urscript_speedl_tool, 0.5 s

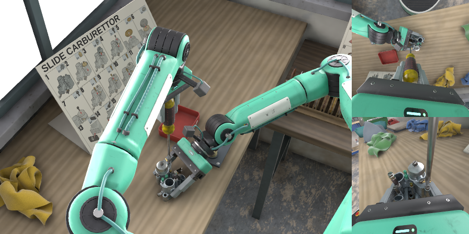R -33 1033 648, -72 46 -51, -58 1 82, 75. L -27 794 694, -3 100 3, -73 0 -68, 31. Base. Camera 1053, -1 76 65, 100 1 0

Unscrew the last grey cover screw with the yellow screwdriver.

speedl(in_tool([0.000, 0.000, 0.000, 0.00, 0.00, 0.00]), a=5) # right
rq_move(103) # right
speedl(in_tool([0.000, -0.002, 0.002, 0.03, 0.00, 0.94]), a=5) # left
rq_move(255) # left
set_base([0.000, 0.000, 0.000])
